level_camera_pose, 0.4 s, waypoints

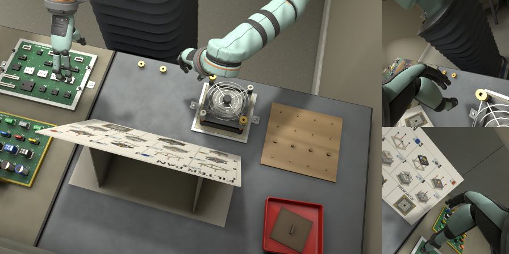R -263 689 460, 0 100 0, -25 0 -97, 81, tips 13 -10 103, 18 89 104, 3 90 105. L 5 805 497, 1 100 -1, 73 -1 -68, 28, tips 12 -19 104, 20 -60 105, 6 -59 106. Base. Camera 933, 0 92 39, 100 0 0
R434672365500600500475500403081t500500500i500500500m500500500 L501701374501600499573499432028t500500500i500500500m500500500 B500500500

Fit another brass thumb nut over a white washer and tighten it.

L482706393500600500589500455028
